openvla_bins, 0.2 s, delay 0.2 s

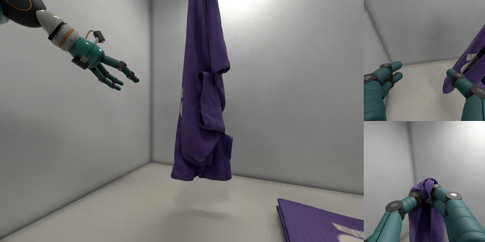R 67 -493 366, -30 -1 95, 95 0 30, 0, tips 0 -4 146, 12 4 147, -12 4 147. L -192 -133 411, 54 42 73, 80 -1 -59, 85, tips 0 52 145, 12 -50 146, -12 -50 146. Base. Head 10 0. Camera 308, 0 -100 0

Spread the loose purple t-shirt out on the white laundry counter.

128 128 128 128 128 128 0 128 128 128 128 128 128 128 128 128 128 128 128 128 128 128 173 128 128 128 128 128 128 128 128 128 128 128 128 128 128
